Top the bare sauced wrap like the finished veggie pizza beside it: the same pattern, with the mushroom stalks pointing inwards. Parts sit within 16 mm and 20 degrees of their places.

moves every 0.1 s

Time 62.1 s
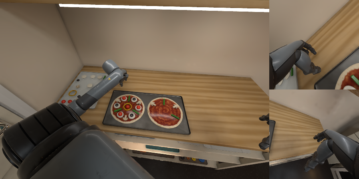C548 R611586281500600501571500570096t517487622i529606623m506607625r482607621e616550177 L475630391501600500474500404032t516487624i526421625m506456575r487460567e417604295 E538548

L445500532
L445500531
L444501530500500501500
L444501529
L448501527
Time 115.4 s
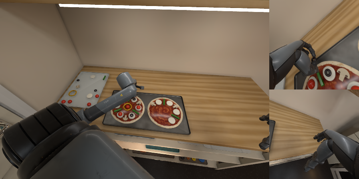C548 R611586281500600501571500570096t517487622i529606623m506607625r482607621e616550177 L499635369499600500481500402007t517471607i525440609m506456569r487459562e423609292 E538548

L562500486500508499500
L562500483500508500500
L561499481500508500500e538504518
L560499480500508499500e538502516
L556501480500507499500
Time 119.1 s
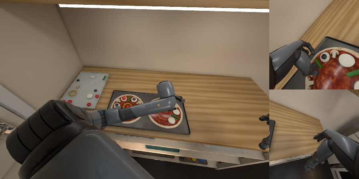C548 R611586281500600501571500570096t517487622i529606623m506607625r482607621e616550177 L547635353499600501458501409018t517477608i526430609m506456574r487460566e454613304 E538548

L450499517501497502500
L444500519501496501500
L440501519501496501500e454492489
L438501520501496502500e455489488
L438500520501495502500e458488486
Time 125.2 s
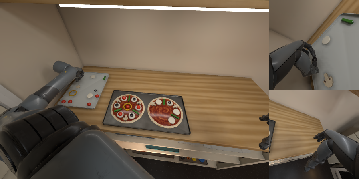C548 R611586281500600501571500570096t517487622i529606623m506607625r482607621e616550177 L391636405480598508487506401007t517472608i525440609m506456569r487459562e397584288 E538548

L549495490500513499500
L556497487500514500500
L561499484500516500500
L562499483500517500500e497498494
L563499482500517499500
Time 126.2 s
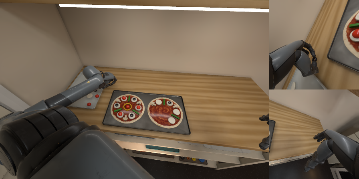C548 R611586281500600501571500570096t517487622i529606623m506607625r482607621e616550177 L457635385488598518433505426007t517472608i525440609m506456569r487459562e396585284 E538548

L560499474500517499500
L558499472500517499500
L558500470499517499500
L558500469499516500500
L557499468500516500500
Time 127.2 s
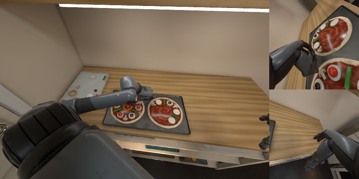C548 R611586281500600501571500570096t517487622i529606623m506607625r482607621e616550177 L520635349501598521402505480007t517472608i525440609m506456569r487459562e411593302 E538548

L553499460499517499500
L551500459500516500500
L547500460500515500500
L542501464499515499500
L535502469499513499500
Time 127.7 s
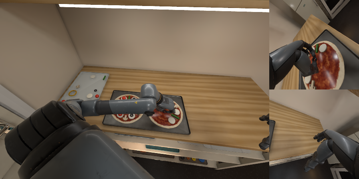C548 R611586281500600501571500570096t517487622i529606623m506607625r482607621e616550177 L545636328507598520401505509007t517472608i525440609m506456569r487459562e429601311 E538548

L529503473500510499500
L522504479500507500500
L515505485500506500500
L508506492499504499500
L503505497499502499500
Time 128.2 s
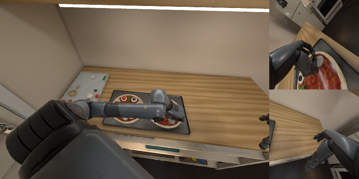C548 R611586281500600501571500570096t517487622i529606623m506607625r482607621e616550177 L554638320509598518402505520007t517472608i525440609m506456569r487459562e439604313 E538548

hold
L500501500
hold
hold
L498500500
L497501499
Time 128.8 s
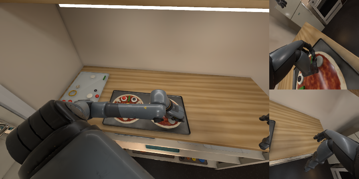C548 R611586281500600501571500570096t517487622i529606623m506607625r482607621e616550177 L554639320509598518402506520007t517472608i525440609m506456569r487459562e439604313 E538548

L498505499
L499508500
L500508500
L500506500
L500503500
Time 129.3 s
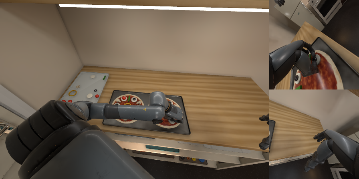C548 R611586281500600501571500570096t517487622i529606623m506607625r482607621e616550177 L554642319509598518402506520007t517471607i525440609m506456569r487459562e438605312 E538548

hold
hold
L500500500t500499500i500501500
Lt501500500i500501500e501502497
L500499500t500501500i500499500
L500498500t500502500i500498500
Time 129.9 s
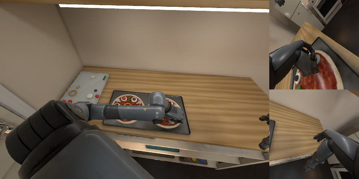C548 R611586281500600501571500570096t517487622i529606623m506607625r482607621e616550177 L554642319509598518402506520008t517472608i525439609m506456569r487459562e438606311 E538548

L500496500t499503501i500497500
L500494500t500504501i500497500
L500490500t500508500i501490500m500500502r500501502
L499488501t501506499m500500504r500501503
L498489503500499500500m500500505r500501504
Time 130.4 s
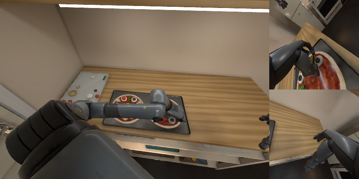C548 R611586281500600501571500570096t517487622i529606623m506607625r482607621e616550177 L554638320509598518402506520021t517480608i526429609m506456572r487460564e439605312 E538548

L496491505500498500500
L492494513499495501500m500500502r500500502
L486497521499491501500
L479498530499488500500
L474499536498485500500
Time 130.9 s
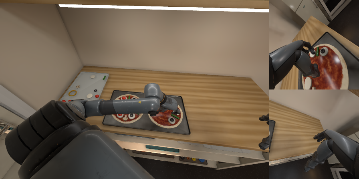C548 R611586281500600501571500570096t517487622i529606623m506607625r482607621e616550177 L546635331506598518400505505022t518480607i526428609m506456574r487460566e433603312 E538548

L467500541498482501500
L461500545498480501500
L455500545498478501500
L451500544498478501500
L448501540497478500500
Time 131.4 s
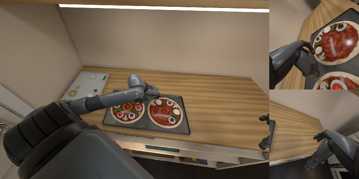C548 R611586281500600501571500570096t517487622i529606623m506607625r482607621e616550177 L522635354499599514406504466022t518480607i526428609m506456574r487460566e419598307 E538548

L446501536497477500500e476495479
L443500532498477500500
L440500528498478500500
L438501522498478500500
L436501517498477499500
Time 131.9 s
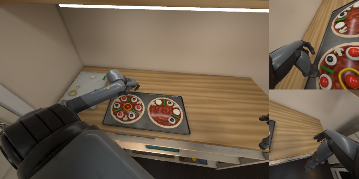C548 R611586281500600501571500570096t517487622i529606623m506607625r482607621e616550177 L490635369496600508429503430022t518480607i526428609m506456574r487460566e406594294 E538548

L435500512498477499500
L435500507498478499500
L435501502498478499500
L434501497498477499500
L438502494498479499500
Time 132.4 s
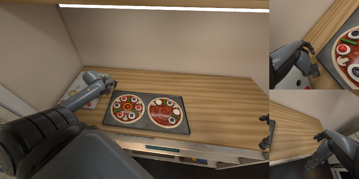C548 R611586281500600501571500570096t517487622i529606623m506607625r482607621e616550177 L454635371498600502464501407022t518480607i526428609m506456574r487460566e398592273 E538548

L444503491498481499500
L453504490499483499500
L461505491499486499500
L470506493499490500500
L479506494500492500500
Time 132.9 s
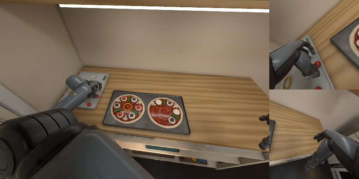C548 R611586281500600501571500570096t517487622i529606623m506607625r482607621e616550177 L432637367500600500489500401022t518480607i526428609m506456574r487460566e397591258 E538548

L489506497500495500500
L496506499500497500500
hold
hold
hold
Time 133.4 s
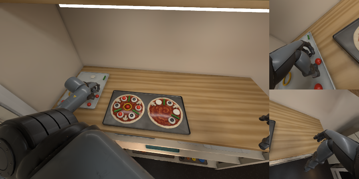C548 R611586281500600501571500570096t517487622i529606623m506607625r482607621e616550177 L430639366500600500493501400022t518480607i526428609m506456574r487460566e398592256 E538548

L501506497
L502512495
L501513496
L501511499
L500509500
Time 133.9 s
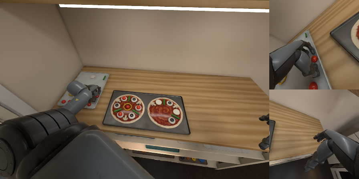C548 R611586281500600501571500570096t517487622i529606623m506607625r482607621e616550177 L431644365500600500493500400022t518480607i526428609m506456574r487460566e400594254 E538548

L500506500
L500503500
L500503500499500500500
hold
Lt500499501
Lt500497501i500502501
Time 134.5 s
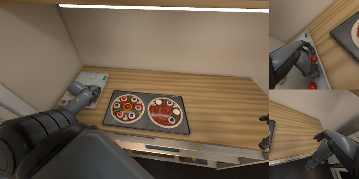C548 R611586281500600501571500570096t517487622i529606623m506607625r482607621e616550177 L431645365500600500493500400022t518480607i526428608m506456574r487460566e400594255 E538548

L500502499t500495501i500504501
Lt500495500i500505500
Li500505500
Li500505500
Lt500498500i500504500
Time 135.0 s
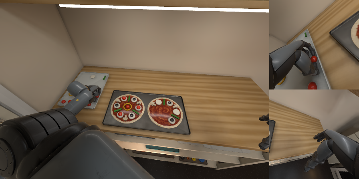C548 R611586281500600501571500570096t517487622i529606623m506607625r482607621e616550177 L431645365500600500493500400013t518475607i526435608m506456574r487460566e400594255 E538548

Lt500498500i500504500
Lt500497500i500504500
Lt500501500i500500501
Lt500499500i500501500m500500498r500500498
Lm500500497r500500497
Lt500497500i500502500
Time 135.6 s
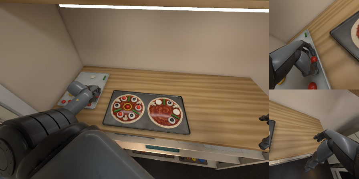C548 R611586281500600501571500570096t517487622i529606623m506607625r482607621e616550177 L431645365500600500493500400011t518474607i525437609m506456573r487460565e400594255 E538548

Lm500500497r500500497
hold
hold
hold
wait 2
L500499500
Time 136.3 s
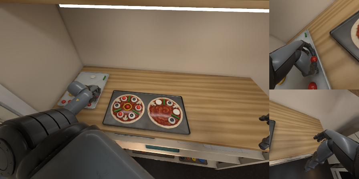C548 R611586281500600501571500570096t517487622i529606623m506607625r482607621e616550177 L431645365500600500493500400010t517473607i525437609m506456570r487460562e400594255 E538548

L500495500
L499491501t500498499i500504498m500500499r500499499
L501488500
L508486501500503500500
L517485502500507500500i500503499
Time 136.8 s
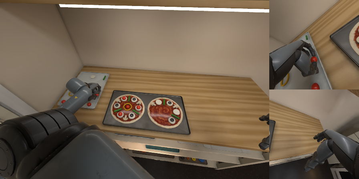C548 R611586281500600501571500570096t517487622i529606623m506607625r482607621e616550177 L433639365500600500490500401009t517473608i525437609m506456569r487459561e399593256 E538548

L529487505500511500500
L541490506500514500500
L551493506500517500500
L559496504500519500500
L565498502500520500500
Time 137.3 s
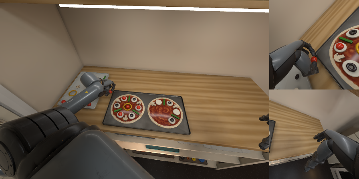C548 R611586281500600501571500570096t517487622i529606623m506607625r482607621e616550177 L459635367499600500461500408009t517472607i525437609m506456569r487459561e398593269 E538548

L567499500500521499500
L567499497500522499500
L567500493500522499500
L566500490500521499500
L566500488500521499500
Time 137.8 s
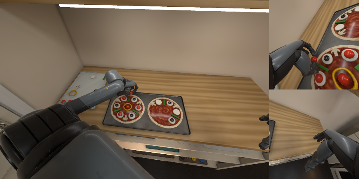C548 R611586281500600501571500570096t517487622i529606623m506607625r482607621e616550177 L496635364499600500428500431009t517472607i525437609m506456569r487459561e406595291 E538548

L566499484500522499500
L566499481500522499500
L564500478500522499500
L563500475500522499500
L562499472500521499500
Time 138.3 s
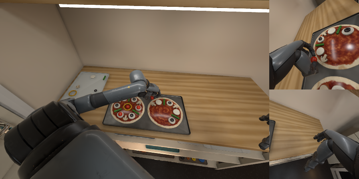C548 R611586281500600501571500570096t517487622i529606623m506607625r482607621e616550177 L530635353499600501406499465009t517472607i525437609m506456569r487459561e424599310 E538548

L561499470500521499500
L557500469499520499500
L551501470499519499500
L542502473500516499500
L534504476500513499500
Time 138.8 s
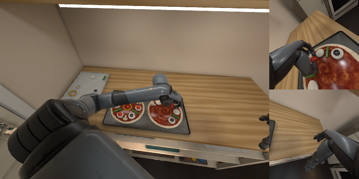C548 R611586281500600501571500570096t517487622i529606623m506607625r482607621e616550177 L558636338499600500400499499009t517472607i525437609m506456569r487459561e446601319 E538548

L525505481500510499500
L518506486500508499500
L510506492500505499500
L504505497500503499500
hold
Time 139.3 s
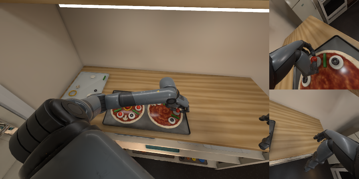C548 R611586281500600501571500570096t517487622i529606623m506607625r482607621e616550177 L565639332500600500401500510009t517472607i525437609m506456569r487459561e454602320 E538548

L500501500
hold
hold
L499504501
L499509501
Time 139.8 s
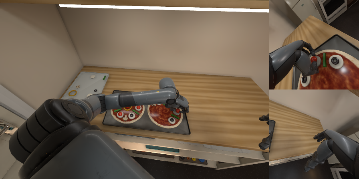C548 R611586281500600501571500570096t517487622i529606623m506607625r482607621e616550177 L564641333501600500401500510009t517472607i525437609m506456569r487459561e454602320 E538548

L499509501499500501500
L500506500
L500503500500500500500
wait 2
L500501500t501499500i500502499
L500500500t500501500i500501500
Li500499500
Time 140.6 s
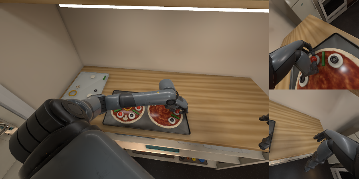C548 R611586281500600501571500570096t517487622i529606623m506607625r482607621e616550177 L565642333500600500401500510009t517473607i525437609m506456569r487459561e454602319 E538548

L500499500t500502500i500498500
L500496500t500503500i500497500
L500493500t500503500i500496500
L500490500t500507501i501492500m500500502r500501502
L499488500t500505500m500500504r500501504
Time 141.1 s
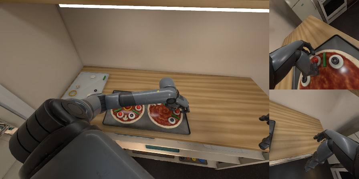C548 R611586281500600501571500570096t517487622i529606623m506607625r482607621e616550177 L565639333500600500401500510019t517478608i526431609m506456570r487459562e454602320 E538548

L498488502500499500500m500500505r500501504
L495490505500497500500r500500503
L489494511501493500500m500500502r500500502
L482497518501489500500
L474498525501486500500
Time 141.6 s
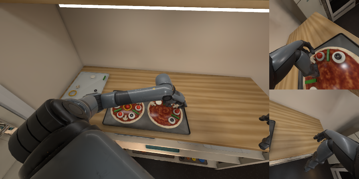C548 R611586281500600501571500570096t517487622i529606623m506607625r482607621e616550177 L558635339500600501400500497022t517480607i526428609m506456574r487460566e450601320 E538548

L467499530501483500500
L461500534501479500500
L455500537502476500500
L450500538502475500500e468502482
L448500536502474501500e470501481
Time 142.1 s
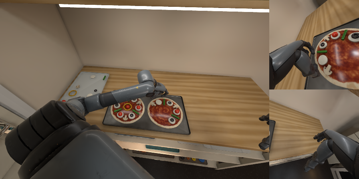C548 R611586281500600501571500570096t517487622i529606623m506607625r482607621e616550177 L535635358500600503410501456022t517480607i526428609m506456574r487460566e433601314 E538548

L446500534502474501500e472499481
L445500532502474501500
L443501529502474502500
L441501526502474502500
L440501522502474502500
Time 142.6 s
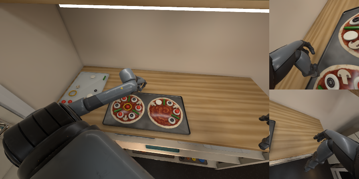C548 R611586281500600501571500570096t517487622i529606623m506607625r482607621e616550177 L503635374496600506441502419022t517480607i526428609m506456574r487460566e418600302 E538548

L439501518502474502500
L438501514501473503500
L437500510501474503500
L436501505501474503500
L436501501500474503500
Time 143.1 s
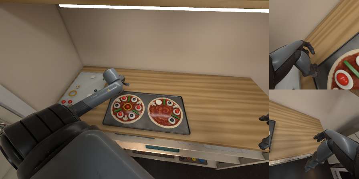C548 R611586281500600501571500570096t517487622i529606623m506607625r482607621e616550177 L469635380489599504486503401022t517480607i526428609m506456574r487460566e410600289 E538548

L436501497500473503500
L436501494500473502500e490499476
L437501489500474503500
L438501485500474503500
L439501482499474503500
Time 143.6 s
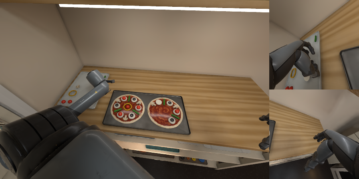C548 R611586281500600501571500570096t517487622i529606623m506607625r482607621e616550177 L434634374485599499535504406022t517480607i526428609m506456574r487460566e405600275 E538548

L439501479499474503500e497499478
L440502476499473503500e497499478
L442502474498473502500e499500479
L446502473498475502500e501501481
L451503473498478502500e502501483
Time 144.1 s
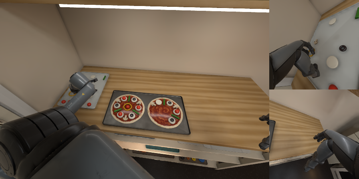C548 R611586281500600501571500570096t517487622i529606623m506607625r482607621e616550177 L403634361485598490574505433022t517480607i526428609m506456574r487460566e404600263 E538548

L459505476498481502500e502501487
L467505479498483501500e502501490
L475505484499487501500e502501493
L482505489499491501500e501501495
L490506493499494501500
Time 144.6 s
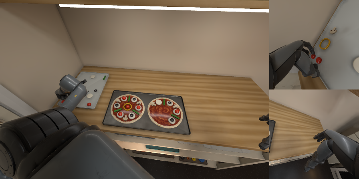C548 R611586281500600501571500570096t517487622i529606623m506607625r482607621e616550177 L388637352486598484588505453022t517480607i526428609m506456574r487460566e405600258 E538548

L496505497
L500503500500499500500
hold
hold
hold
L499507501
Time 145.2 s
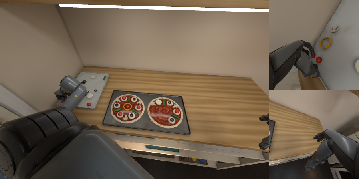C548 R611586281500600501571500570096t517487622i529606623m506607625r482607621e616550177 L388638352487598484589505455022t517480607i526428609m506456574r487460566e405601258 E538548

L499513502
L500514502
L500512501
L500508500
L500505500
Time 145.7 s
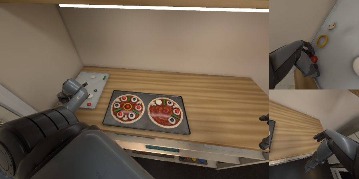C548 R611586281500600501571500570096t517487622i529606623m506607625r482607621e616550177 L387644352486598484589505455022t517480607i526428609m506456574r487460566e406602258 E538548

L501504500
hold
hold
L500503500t501498501i500502501
Lt501496501i500504501
L500502500i500505500
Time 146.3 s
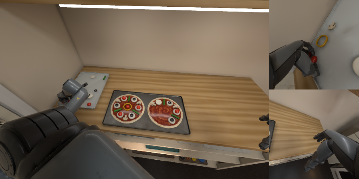C548 R611586281500600501571500570096t517487622i529606623m506607625r482607621e616550177 L387644353486598485589505455018t517478607i526430609m506456574r487460566e406602258 E538548

Lt500496500i499505500
Li499505500
Li499505500
Lt501498500i500504500
Lt501497500i500504500
Lt501496501i500504501
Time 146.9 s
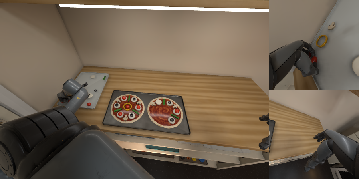C548 R611586281500600501571500570096t517487622i529606623m506607625r482607621e616550177 L387644353486598484589505455011t517474607i525437608m506456574r487460566e406602258 E538548

Lt500499500i500501500
Li500501499m500500498r500500498
Lt501497499i500503498m500500497r500500497
hold
L500499499m500500497r500500497
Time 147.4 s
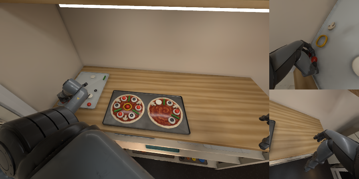C548 R611586281500600501571500570096t517487622i529606623m506607625r482607621e616550177 L387644353487598484589505455010t517473607i525437609m506456572r487460564e406602258 E538548

L500496499
L499492500
L501488501
L508486503500502500500
L517486506500504500500e496497506
